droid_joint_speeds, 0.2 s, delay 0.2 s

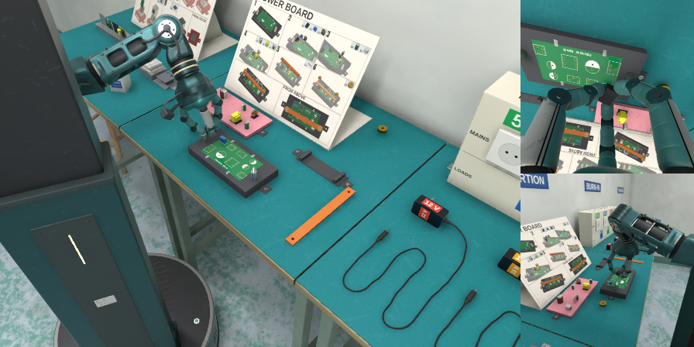R joints 84 0 108 -42 -96 -93, 41 -340 91, -1 -19 -98, 100 7 -2, 19, tips 0 -13 152, 17 10 152, -19 11 152. Torso joints 828. Base. Camera -781 -198 754, 67 -22 -71, -33 -94 -2

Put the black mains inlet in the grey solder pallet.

[0.03, 0.02, -0.06, 0.08, 0.04, -0.14, 0.97, 0.000, 0.000, 0.000, 0.000, 0.000, 0.005, 0.000, 0.000, 0.000, 0.000, 0.000, 0.000, 0.00]
